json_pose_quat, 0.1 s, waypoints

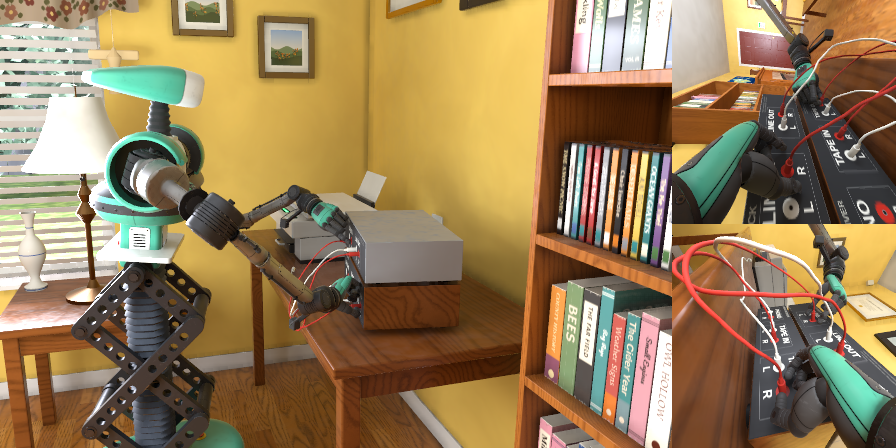R 565 -179 820, 76 31 -56, -3 89 45, 10, tips 18 29 106, 17 65 108, 7 43 74, -10 40 66, -21 39 59. L 556 28 955, 73 -17 -66, 3 97 -22, 33, tips 16 -16 127, 16 -82 129, 6 -45 67, -10 -41 59, -22 -41 53. Base. Camera 315 -1656 1380, 12 97 -22, 99 -12 0
{"right": {"position": [0.565, -0.179, 0.820], "rotation": [0.414, 0.083, 0.880, 0.216], "gripper": 0.010, "thumb": [0.018, 0.029, 0.106], "index": [0.017, 0.065, 0.108], "middle": [0.007, 0.043, 0.074], "ring": [-0.010, 0.040, 0.066], "little": [-0.021, 0.039, 0.059]}, "left": {"position": [0.556, 0.028, 0.955], "rotation": [0.396, -0.032, 0.911, -0.109], "gripper": 0.033, "thumb": [0.016, -0.016, 0.127], "index": [0.016, -0.082, 0.129], "middle": [0.006, -0.045, 0.067], "ring": [-0.010, -0.041, 0.059], "little": [-0.022, -0.041, 0.053]}, "base": [0.000, 0.000, 0.000]}

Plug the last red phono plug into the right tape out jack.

{"right": {"position": [0.565, -0.179, 0.821], "rotation": [0.409, 0.088, 0.883, 0.215], "gripper": 0.011, "index": [0.017, 0.066, 0.108]}, "left": {"rotation": [0.394, -0.038, 0.912, -0.105], "gripper": 0.069, "thumb": [0.015, 0.012, 0.123], "index": [0.016, -0.104, 0.124], "middle": [0.006, -0.043, 0.073], "ring": [-0.010, -0.040, 0.064], "little": [-0.021, -0.039, 0.059]}}
